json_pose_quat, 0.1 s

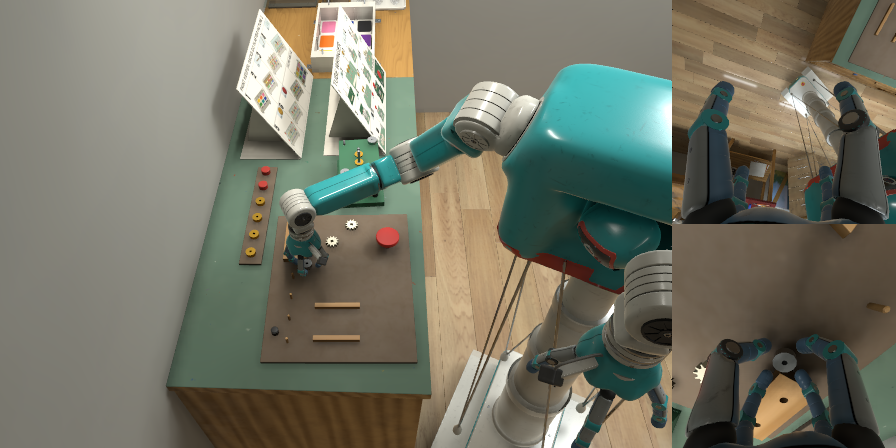R 138 -636 29, -2 -1 -100, 30 -95 0, 41, tips 0 -27 123, 27 0 123, 0 27 123, -27 0 123. L 418 -7 507, 0 0 -100, 0 -100 0, 126, tips 0 73 123, 73 0 123, 0 -73 123, -73 0 123. Base. Camera 782 -120 1165, -53 -35 -77, -48 87 -6
{"right": {"position": [0.138, -0.636, 0.029], "rotation": [0.001, 0.988, 0.154, -0.008], "gripper": 0.041, "thumb": [0.000, -0.027, 0.123], "index": [0.027, 0.000, 0.123], "middle": [0.000, 0.027, 0.123], "ring": [-0.027, 0.000, 0.123]}, "left": {"position": [0.418, -0.007, 0.507], "rotation": [0.000, 1.000, 0.000, -0.001], "gripper": 0.126, "thumb": [0.000, 0.073, 0.123], "index": [0.073, 0.000, 0.123], "middle": [0.000, -0.073, 0.123], "ring": [-0.073, 0.000, 0.123]}, "base": [0.000, 0.000, 0.000]}

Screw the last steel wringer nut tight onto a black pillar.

{"right": {"position": [0.138, -0.636, 0.023], "middle": [0.000, 0.027, 0.124], "ring": [-0.028, 0.000, 0.123]}}
